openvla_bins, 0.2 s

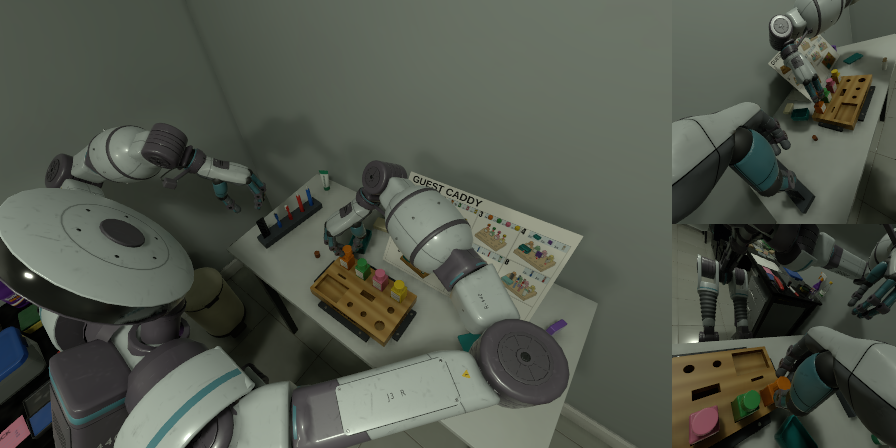R 33 69 880, 13 66 74, -99 13 6, 19, tips 22 37 153, 33 77 154, 9 76 154. L -260 -56 878, 14 66 74, -96 28 -7, 38, tips 22 -29 153, 33 -87 155, 9 -87 155. Camera 1634, -13 -65 -74

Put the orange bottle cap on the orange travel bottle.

124 127 131 127 125 125 8 128 128 128 128 128 128 128 128 128 128 128 128 128 128 128 81 128 128 128 128 128 128 128 128 128
